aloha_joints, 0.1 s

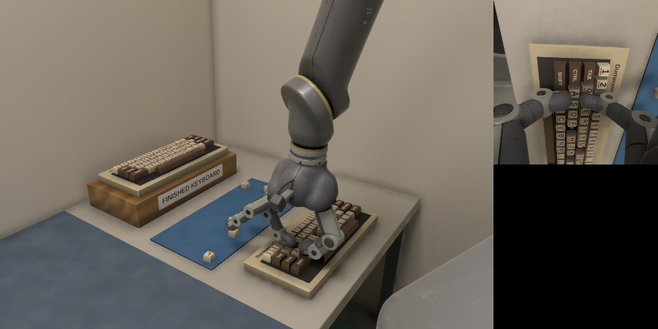R joints 12 27 7 131 -11 21 -25, 468 -29 46, 6 2 -100, 94 33 6, 8, tips 0 -17 158, 30 123 158, 0 14 160, -30 124 158. Torso joints 812. Camera -16 405 497, 76 -51 -41, -56 -83 0
[0.202, 0.477, 0.121, 2.293, -0.183, 0.367, -0.440, 0.05, 0.000, -0.017, 0.158, 0.030, 0.123, 0.158, 0.000, 0.014, 0.160, -0.030, 0.124, 0.158, 0.812]

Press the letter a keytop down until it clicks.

[0.202, 0.477, 0.121, 2.293, -0.183, 0.367, -0.440, 0.00, 0.000, -0.013, 0.158, 0.030, 0.125, 0.157, 0.000, 0.009, 0.160, -0.030, 0.125, 0.157, 0.812]
